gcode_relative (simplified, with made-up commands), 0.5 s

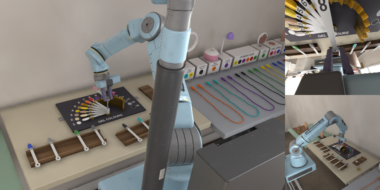R 548 0 901, -37 -5 -93, 12 -99 0, 17. Base. Camera -444 513 1679, 68 -48 -56, -53 -84 8

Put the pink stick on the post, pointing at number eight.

G91 G1 X-0.2 Y-0.2 Z-15.8 A0.5 B-0.1 C0.0 S0.0
